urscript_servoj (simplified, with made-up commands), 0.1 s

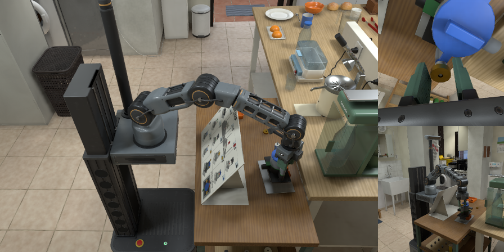R joints 21 53 57 0 70 -153, 623 -212 1044, 1 0 -100, 74 67 0, 35. Torso joints 585. Base. Camera 301 -969 1964, -4 72 -69, 100 2 -4
servoj([0.3606, 0.9230, 0.9873, 0.0002, 1.2253, -2.6617])
rq_move(161)
set_torso([0.585])
set_base([0.000, 0.000, 0.0000])

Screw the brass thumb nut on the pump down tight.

servoj([0.3599, 0.9223, 0.9891, -0.0003, 1.2239, -2.6756])
rq_move(204)
set_base([0.000, 0.000, -0.0003])
